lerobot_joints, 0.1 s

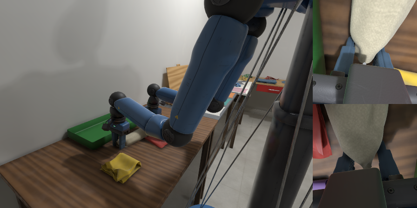R joints -15 9 93 0 -101 -75, 482 -106 16, 2 0 -100, 100 0 2, 41. L joints -10 11 90 0 -100 -80, 502 143 15, 2 0 -100, -100 0 -2, 34. Torso joints 678. Base. Camera -2 626 456, 50 -80 -32, -84 -54 4
{"right_j1.pos": -15.3, "right_j2.pos": 9.0, "right_j3.pos": 93.0, "right_j4.pos": -0.1, "right_j5.pos": -100.6, "right_j6.pos": -74.8, "right_grip.pos": 43, "left_j1.pos": -10.0, "left_j2.pos": 10.9, "left_j3.pos": 90.3, "left_j4.pos": -0.4, "left_j5.pos": -100.1, "left_j6.pos": -80.0, "left_grip.pos": 36, "t1.pos": 678.5, "forward.pos": 0.0, "left.pos": 0.0, "turn_left.pos": 0.0}

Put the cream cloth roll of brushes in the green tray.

{"right_j1.pos": -15.3, "right_j2.pos": 9.1, "right_j3.pos": 92.8, "right_j4.pos": -0.1, "right_j5.pos": -100.6, "right_j6.pos": -74.8, "right_grip.pos": 40, "left_j1.pos": -10.0, "left_j2.pos": 10.9, "left_j3.pos": 90.3, "left_j4.pos": -0.4, "left_j5.pos": -100.0, "left_j6.pos": -80.0, "left_grip.pos": 33, "t1.pos": 678.5, "forward.pos": 0.1, "left.pos": 0.0, "turn_left.pos": 0.0}
